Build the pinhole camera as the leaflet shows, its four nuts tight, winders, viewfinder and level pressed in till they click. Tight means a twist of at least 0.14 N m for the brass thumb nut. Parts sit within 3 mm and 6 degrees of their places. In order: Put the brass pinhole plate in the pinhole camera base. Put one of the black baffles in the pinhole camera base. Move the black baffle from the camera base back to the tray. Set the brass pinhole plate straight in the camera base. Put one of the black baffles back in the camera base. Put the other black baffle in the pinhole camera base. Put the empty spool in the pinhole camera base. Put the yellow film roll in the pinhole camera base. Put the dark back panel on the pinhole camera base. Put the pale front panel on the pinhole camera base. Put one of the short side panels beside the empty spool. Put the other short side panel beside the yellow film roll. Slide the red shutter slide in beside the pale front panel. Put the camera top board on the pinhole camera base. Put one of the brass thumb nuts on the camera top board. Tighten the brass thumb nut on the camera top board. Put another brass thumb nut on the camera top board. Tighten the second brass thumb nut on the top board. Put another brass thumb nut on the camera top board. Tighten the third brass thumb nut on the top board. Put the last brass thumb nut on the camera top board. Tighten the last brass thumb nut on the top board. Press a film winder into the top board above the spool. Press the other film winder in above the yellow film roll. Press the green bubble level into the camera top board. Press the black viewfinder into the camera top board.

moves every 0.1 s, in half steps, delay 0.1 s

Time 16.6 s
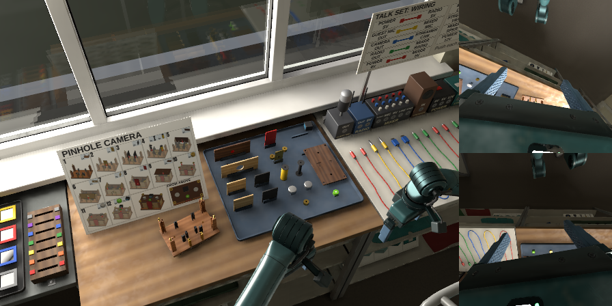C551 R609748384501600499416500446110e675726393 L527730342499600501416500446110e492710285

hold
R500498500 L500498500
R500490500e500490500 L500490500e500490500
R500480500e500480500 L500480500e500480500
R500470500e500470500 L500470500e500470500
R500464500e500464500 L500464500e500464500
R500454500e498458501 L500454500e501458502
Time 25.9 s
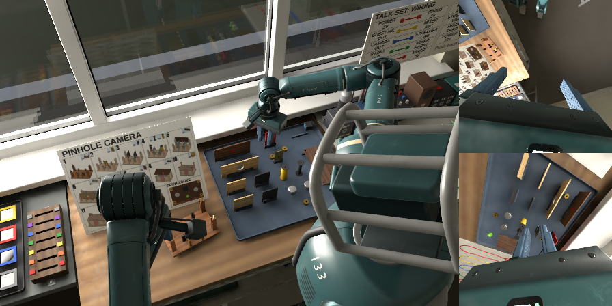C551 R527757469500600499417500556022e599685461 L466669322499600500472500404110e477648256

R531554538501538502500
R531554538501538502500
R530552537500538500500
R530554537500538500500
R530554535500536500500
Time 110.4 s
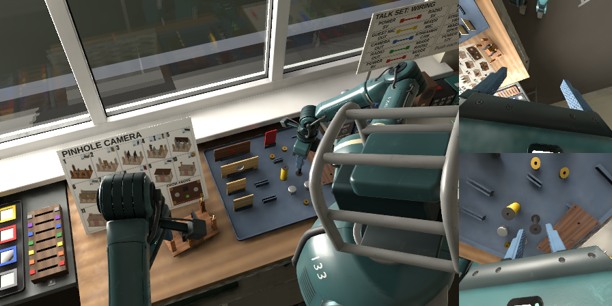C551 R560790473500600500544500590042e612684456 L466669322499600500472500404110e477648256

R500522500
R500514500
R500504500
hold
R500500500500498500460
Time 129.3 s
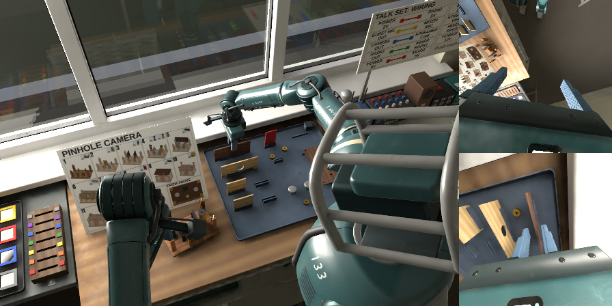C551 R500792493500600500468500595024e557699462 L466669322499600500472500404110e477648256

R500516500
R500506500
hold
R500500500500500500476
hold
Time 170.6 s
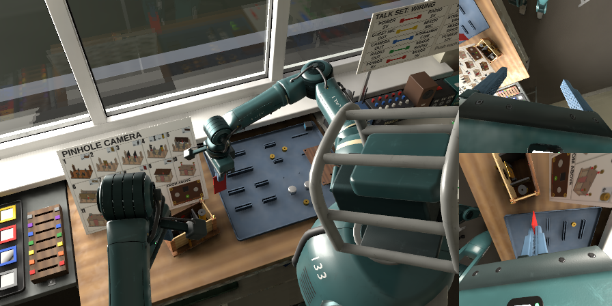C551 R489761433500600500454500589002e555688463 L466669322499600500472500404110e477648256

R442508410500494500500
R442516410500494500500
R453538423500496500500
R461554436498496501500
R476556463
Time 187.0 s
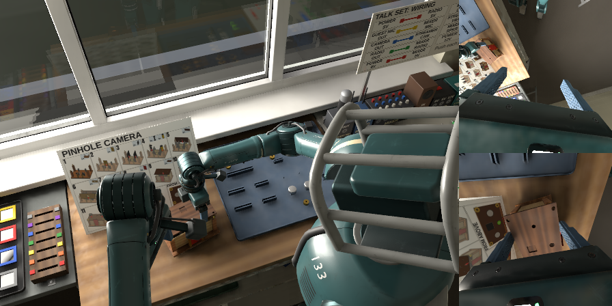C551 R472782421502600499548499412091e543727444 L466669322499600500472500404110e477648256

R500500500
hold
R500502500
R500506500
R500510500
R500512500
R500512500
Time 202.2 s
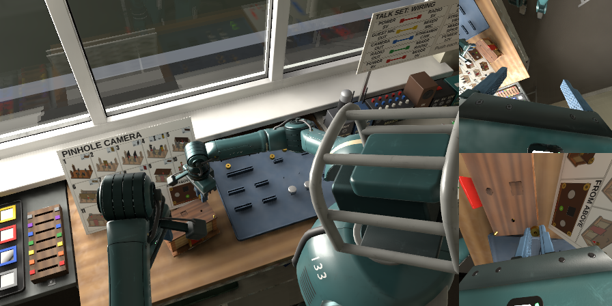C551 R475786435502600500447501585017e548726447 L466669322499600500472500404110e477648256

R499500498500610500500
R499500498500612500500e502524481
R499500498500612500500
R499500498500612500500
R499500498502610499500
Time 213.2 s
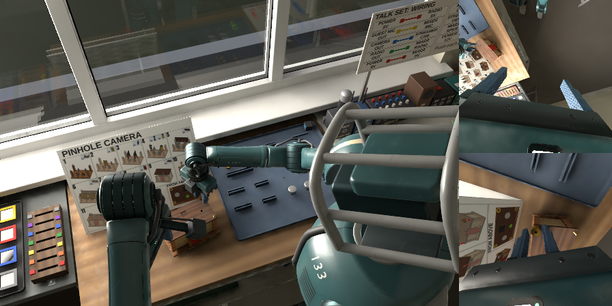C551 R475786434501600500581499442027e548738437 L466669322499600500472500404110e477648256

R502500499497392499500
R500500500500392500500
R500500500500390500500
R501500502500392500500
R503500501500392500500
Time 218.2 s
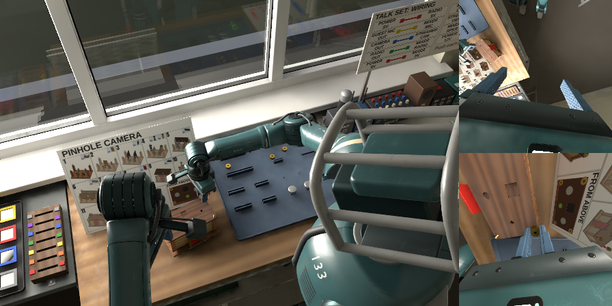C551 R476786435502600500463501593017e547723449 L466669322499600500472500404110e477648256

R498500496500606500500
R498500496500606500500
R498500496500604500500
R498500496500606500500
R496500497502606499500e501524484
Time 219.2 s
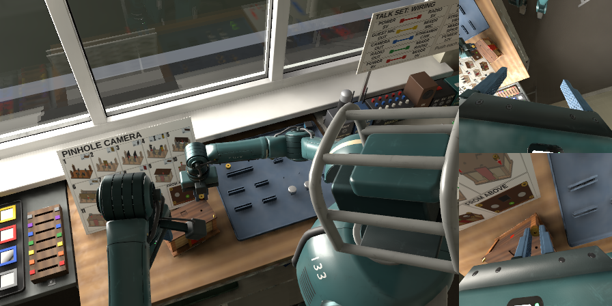C551 R475786434501600500600499509017e548732443 L466669322499600500472500404110e477648256

R500498500500606500500
R500498500500606500500e499524474
R498498501502606499500
R498498501502606499500
R500498500500590500500
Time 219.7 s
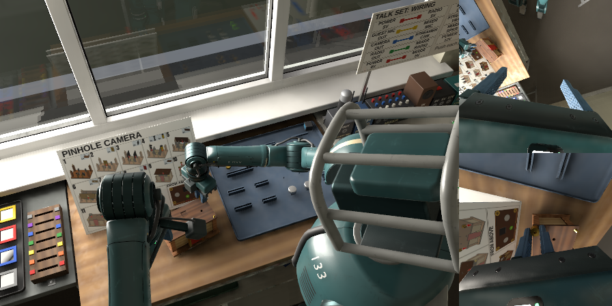C551 R475786434501600500563499422017e548737437 L466669322499600500472500404110e477648256

R500498500500574500500
R498498501500564500500e495524467
R500498500500550500500e491536449
R499498498500526500500
hold
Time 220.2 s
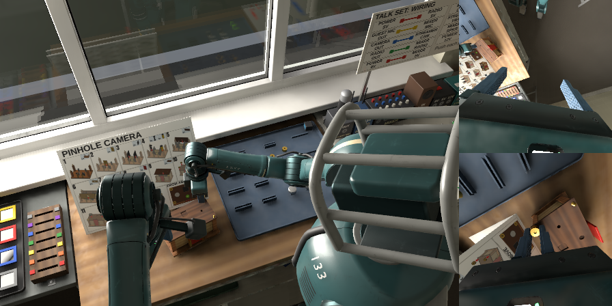C551 R475786435501600500508499400017e547744429 L466669322499600500472500404110e477648256

R499498498
hold
R499498498500494500515
R499498498500480500510
R500500500500458500500
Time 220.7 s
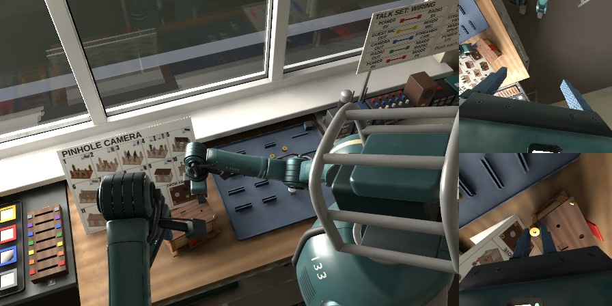C551 R475786434501600499510499400026e547745428 L466669322499600500472500404110e477648256

R500500500500432500500
R500500500500412500500e505472540
R502500499500406500500
R503500501500404500500
R502502499498404501500
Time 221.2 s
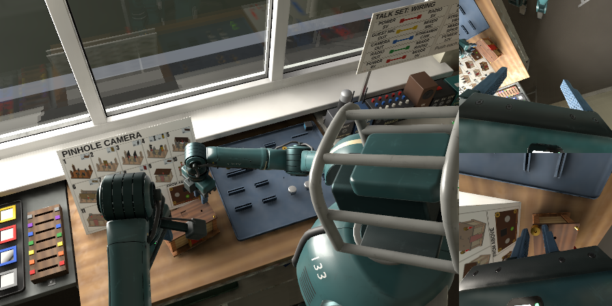C551 R475786434502600500572499431027e548739435 L466669322499600500472500404110e477648256

R500500500498404501500
R502500499500404500500
R500500500500404500500
R501500502500404500500
R501500502500404500500
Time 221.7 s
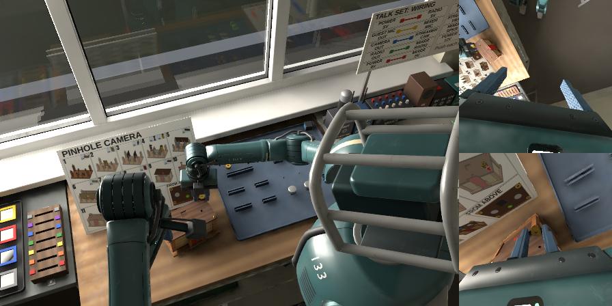C551 R475786434501600500599499513027e548734441 L466669322499600500472500404110e477648256

R500500500500404500500
R500498500500418500500
R501500502500444500500
R500500500500470500500
hold
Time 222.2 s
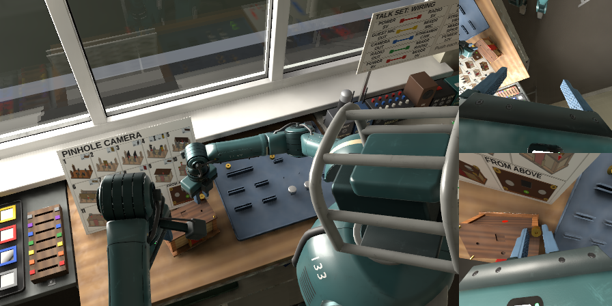C551 R475786434501600500566499575027e548729445 L466669322499600500472500404110e477648256

R500500500498498501500
R502500499498500501473
hold
R500500500
R497500499500500500500
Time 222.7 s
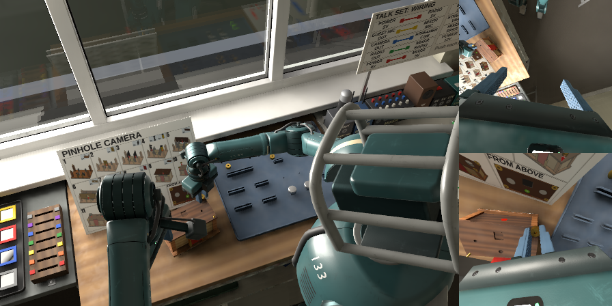C551 R476786434501600500566500575017e549729446 L466669322499600500472500404110e477648256

R497500499500502500500
R497500499500522500500
R497500499500544500500
R497500499500556500500e500516487
R497500499500558500500
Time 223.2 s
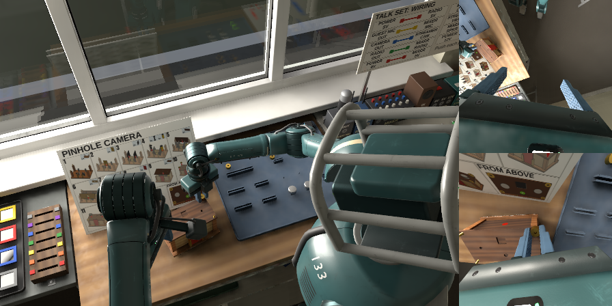C551 R475786434501600500580499560017e549730445 L466669322499600500472500404110e477648256

R497500499500552500500
R497500499500542500500
R497500499500538500500
R497500499500536500500
R497500499500536500500
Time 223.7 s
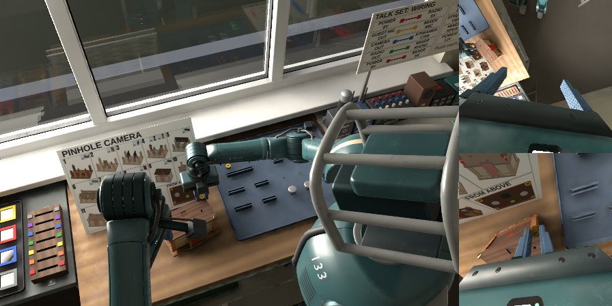C551 R475786434501600500597499523017e549733443 L466669322499600500472500404110e477648256

R497500499500536500500
R497500499500528500500
R497500499500520500500
R497500499500514500500
R497500499500514500500
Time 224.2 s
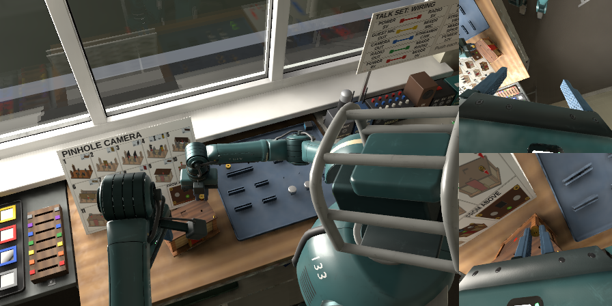C551 R475786434502600500600498500017e549734441 L466669322499600500472500404110e477648256

R497500499500514500500
R497500499500514500500
R497500499500514500500
R500500500500498500500
hold
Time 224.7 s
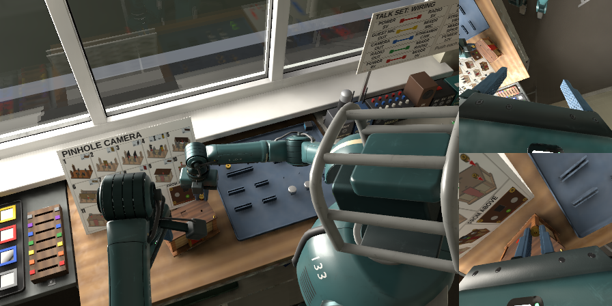C551 R475786434502600500600498491017e548734441 L466669322499600500472500404110e477648256

hold
hold
hold
R500500500500500500514
R500500500500500500510
hold
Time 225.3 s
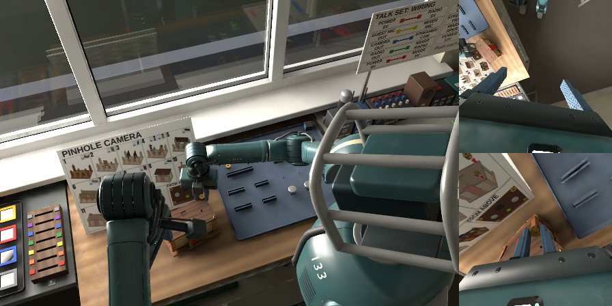C551 R475786434502600500600498494025e549734441 L466669322499600500472500404110e477648256

hold
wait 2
R501480502500498500500
R508462507500496500504
R529464528500492500500
R552480551500484500500
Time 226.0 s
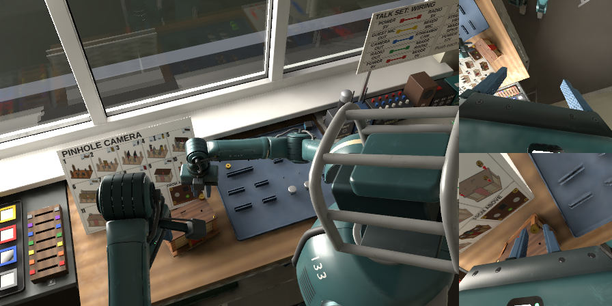C551 R476781436502600500600498496031e549733442 L466669322499600500472500404110e477648256

R570496569500480500500
R579508575500476500500
R583516578500476500500
R581520579500476500500
R578524576500476500500
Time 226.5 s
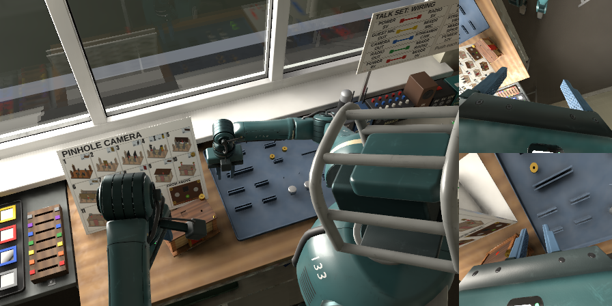C551 R496782454501600500599499516031e568726453 L466669322499600500472500404110e477648256

R579526575500476500500
R579528575500476500500
R579530575501476502500
R580532577501476502500
R578532576500476500500
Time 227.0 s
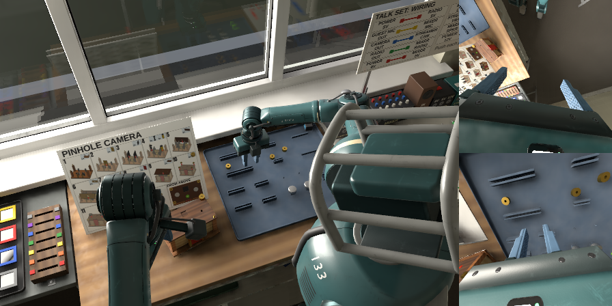C551 R518789474500600500593500538031e586713459 L466669322499600500472500404110e477648256

R576534573500478500500
R572536568500478500500
R555532552500484500500e514502496
R538526535502488499500e509508496
R521516517
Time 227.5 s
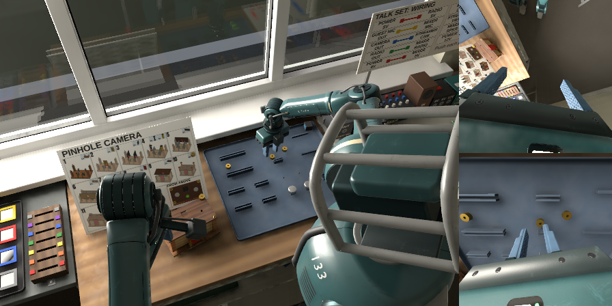C551 R536798491500600500584500555031e593706460 L466669322499600500472500404110e477648256

hold
R500500500500500500500
R500500500
hold
R500502500
R498514496
R496528495
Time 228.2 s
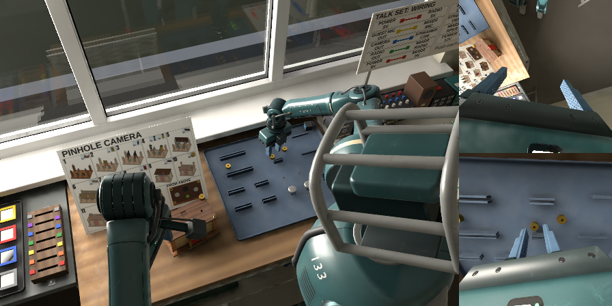C551 R537799492500600500583500556031e593706460 L466669322499600500472500404110e477648256

R496534497
R500530500
R500518500
hold
hold
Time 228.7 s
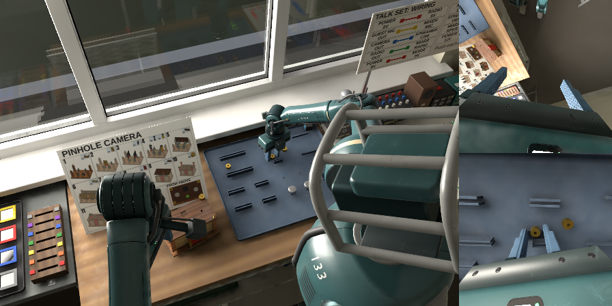C551 R536806492500600500583500555031e591713458 L466669322499600500472500404110e477648256

R502500499500500500469
hold
R500500500
hold
hold
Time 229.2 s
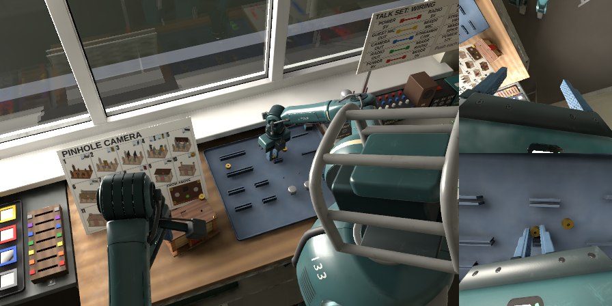C551 R537806492500600500583500555018e592713458 L466669322499600500472500404110e477648256

hold
R496482495500496500500
R490466489500488500500
R482462480500478500500
R475468470500468500500
R470474468500462500500
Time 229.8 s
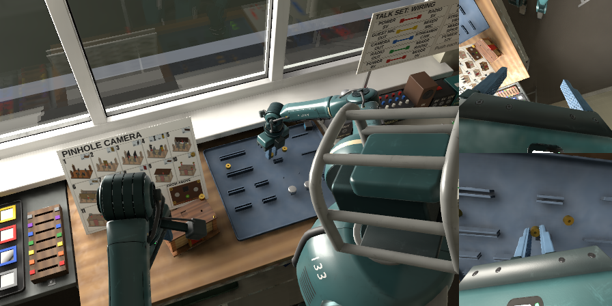C551 R534801489500600500578500563018e592709459 L466669322499600500472500404110e477648256

R468478464500460500500
R468480464500460500500
R468480464500460500500
R467482462500460500500
R467484462500462500500
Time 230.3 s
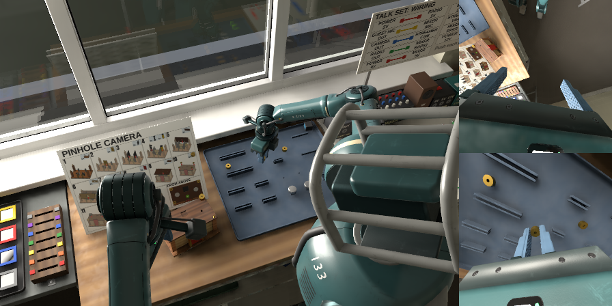C551 R525794479500600501547500588018e590708460 L466669322499600500472500404110e477648256

R468486464500462500500
R468486464498460501500
R468486464498460501500
R467486462500460500500
R467486462500462500500
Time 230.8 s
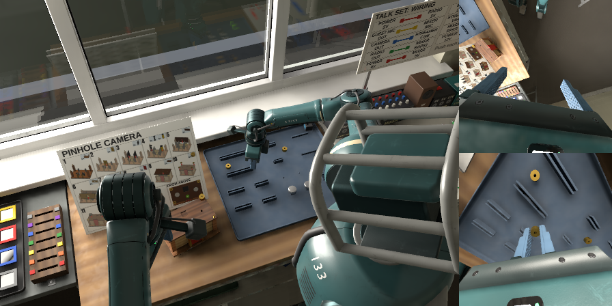C551 R517790471500600500516500599018e587711460 L466669322499600500472500404110e477648256

R468486464500462500500
R468488464500460500500
R470488463500460500500
R468488464500460500500
R468488464501460502500
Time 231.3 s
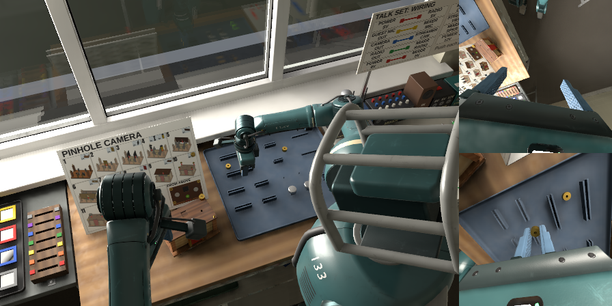C551 R509787461500600500479500598018e582715459 L466669322499600500472500404110e477648256

R467488462501462502500
R469490462500462500500
R468490464500460500500
R468490464500460500500
R467488462500460500500
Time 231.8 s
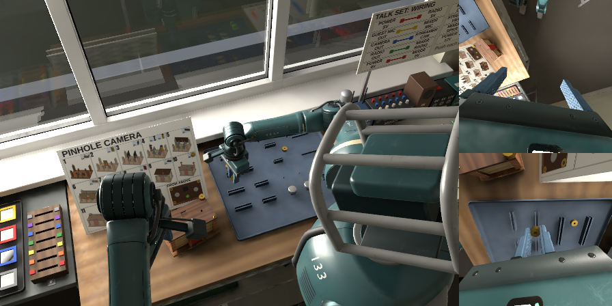C551 R499784450499600499442500581018e572720457 L466669322499600500472500404110e477648256

R470490463500462500500
R468490464500462500500
R468492464500460500500
R468490464500460500500
R470490463500462500500
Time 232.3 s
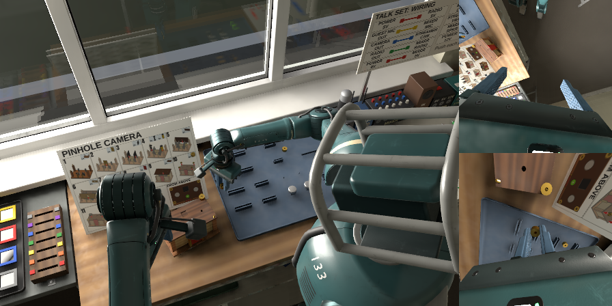C551 R491782442500600499419500558018e565723455 L466669322499600500472500404110e477648256

R470492463500460500500
R468492464500460500500
R468492464500462500500
R470492463500462500500
R470492463500460500500
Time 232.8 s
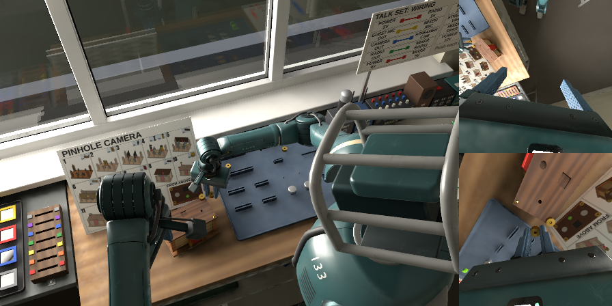C551 R483779432500600499403501525018e555724451 L466669322499600500472500404110e477648256

R468494464500460500500
R468494464501462502500
R468492464501462502500e463506478
R470494463500460500500
R470494463500460500500
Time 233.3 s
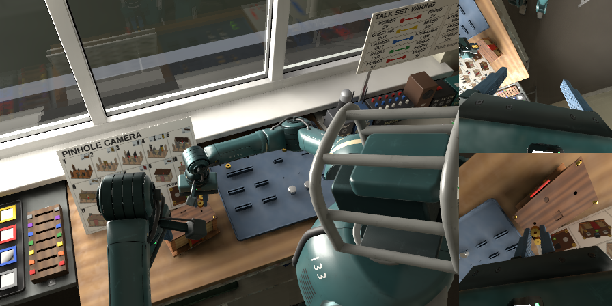C551 R473777422500600499401500485018e543725445 L466669322499600500472500404110e477648256

R468496464500460500500
R468496464500462500500
R470496463500462500500
R470496463500460500500
R468496464500460500500
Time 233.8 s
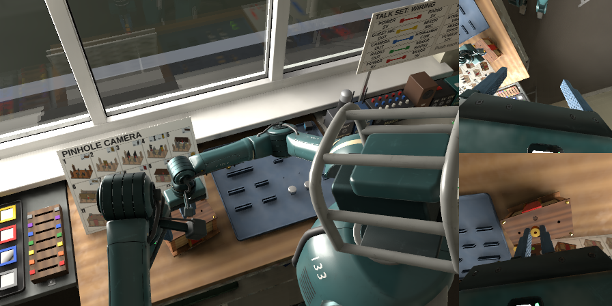C551 R466777413501600499412501453018e534724441 L466669322499600500472500404110e477648256

R468498464501460502500
R470500463501460502500
R468502464500462500500
R469506466500464500500
R473512471500466500500
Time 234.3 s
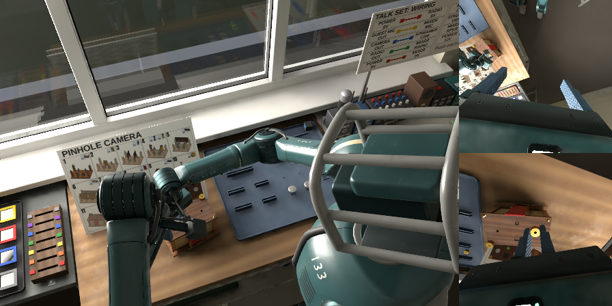C551 R456777402502600499437500422018e523722432 L466669322499600500472500404110e477648256

R481518478500474500500
R489524485500486500500
R495518494501494502500
hold
hold
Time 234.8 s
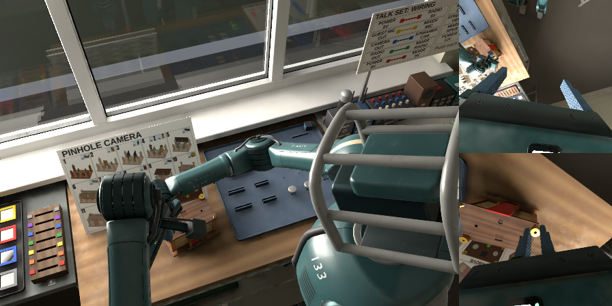C551 R453781398502600500451500413018e520722428 L466669322499600500472500404110e477648256

hold
R502504499
R502508499
R500510500
R500510500
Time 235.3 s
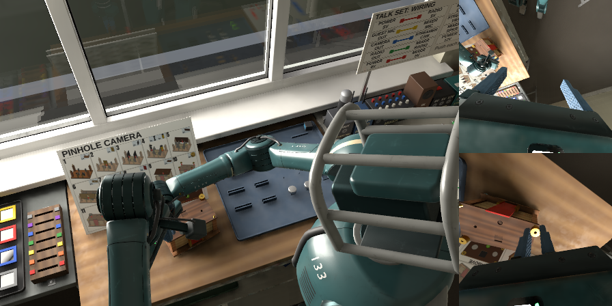C551 R453782398501600500451500413018e520722428 L466669322499600500472500404110e477648256

R500510500
R500510500
R500510500
R500510500
R500510500
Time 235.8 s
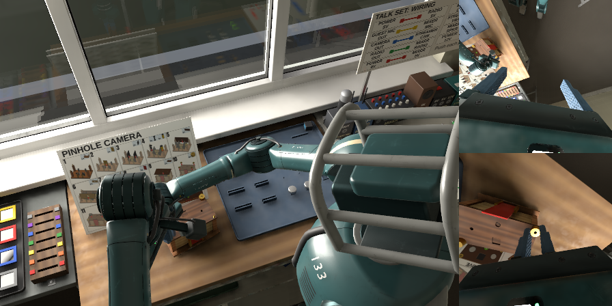C551 R453785398501600500451500413018e521723427 L466669322499600500472500404110e477648256

R500508500
R500500500
hold
hold
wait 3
R500500500500508500500
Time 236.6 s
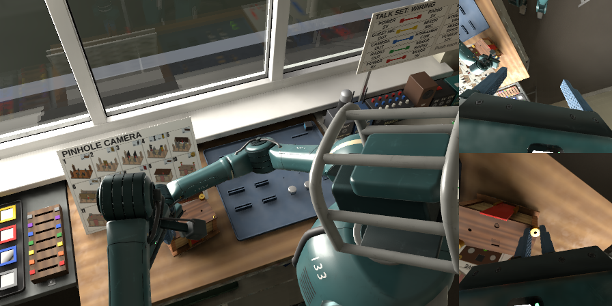C551 R453786398501600500451500413018e521723427 L466669322499600500472500404110e477648256

R500500500500546500500
R500500500500588500500
R500500500501608502500
R500500500501612502500
R500500500500612500500e507522486
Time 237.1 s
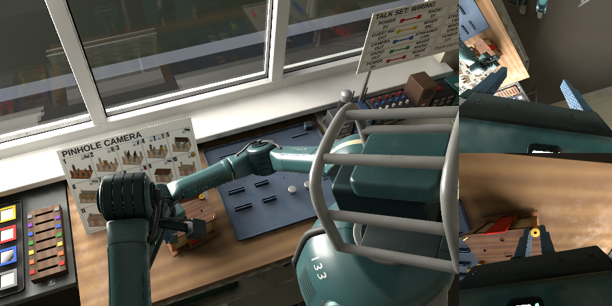C551 R453786398501600500413501450018e521725426 L466669322499600500472500404110e477648256

R499500498500610500500
R499500498500612500500
R499500498499614503500
R499500498499612503500e509522481
R499500498501612502500
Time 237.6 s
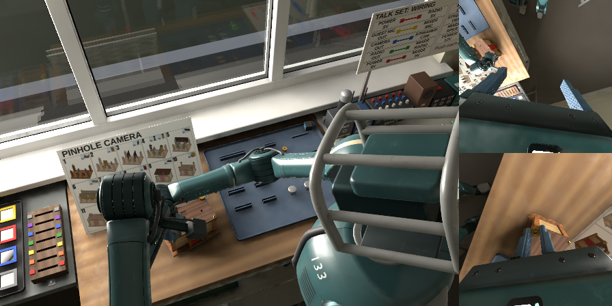C551 R453786398501600500413501549018e523730423 L466669322499600500472500404110e477648256

R499500498500612500500
R499500498500612500500e501508493
R499500498501612502500e500500500
R499500498501612502500
R497500499501612502500e500498500
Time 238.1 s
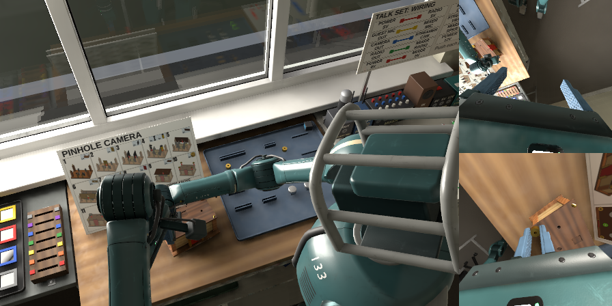C551 R453786398502600500498500600018e524734419 L466669322499600500472500404110e477648256

R497500499501612502500e497498504
R497500499501612502500e499498503
R497500499498612501500
R497500499498612501500e501502497
R498500501501612502500e499498503
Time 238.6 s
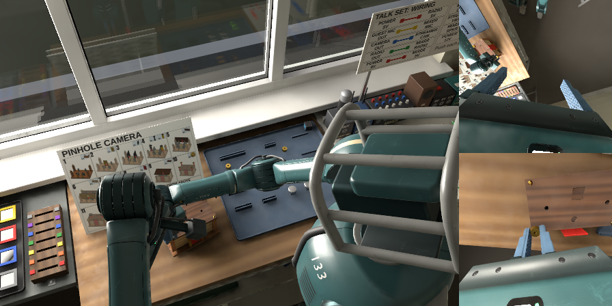C551 R453786398501600500585499553018e524734419 L466669322499600500472500404110e477648256

R498500501501612502500e498498501
R498500501501614502500e498498501
R500500500500612500500
R500500500500612500500
R500500500500612500500
